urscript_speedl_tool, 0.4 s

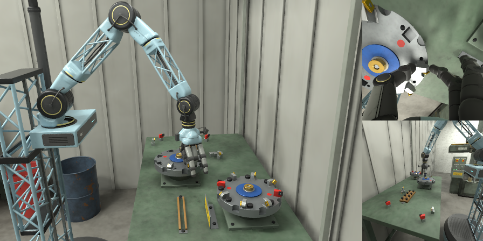R 20 613 1265, -1 100 -1, 44 0 -90, 32, tips 0 -29 175, 30 98 175, 0 27 178, -30 95 176. Base. Camera 1595, -1 31 95, 100 3 0

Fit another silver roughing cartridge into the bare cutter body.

speedl(in_tool([0.000, 0.000, -0.033, 0.00, 0.00, 0.00]), a=5)
rq_move(191)
set_thumb([0.000, -0.006, 0.003])
set_index([0.000, 0.037, -0.020])
set_middle([0.000, 0.004, 0.003])
set_ring([0.000, 0.039, -0.019])
set_base([0.000, 0.000, 0.000])
